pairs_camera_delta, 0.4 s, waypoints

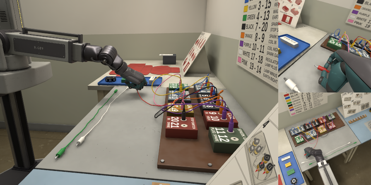R -9 -14 1031, 7 77 64, 99 2 -13, 0, tips 19 37 103, 20 58 104, 7 32 76, -8 29 69, -17 30 59. Base. Camera 314, -2 -95 -30

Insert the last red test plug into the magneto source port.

position x=+0 y=-2 z=-1 rotation rx=+0.1 ry=-0.5 rz=-0.2 thumb thumb_x=+0 thumb_y=+1 thumb_z=-2 index index_x=+1 index_y=-4 index_z=-2 middle middle_x=+0 middle_y=+0 middle_z=-1 ring ring_x=+0 ring_y=+0 ring_z=-2 little little_x=+0 little_y=+1 little_z=+1 | base forward=+0 left=+0 turn_left=+0.0
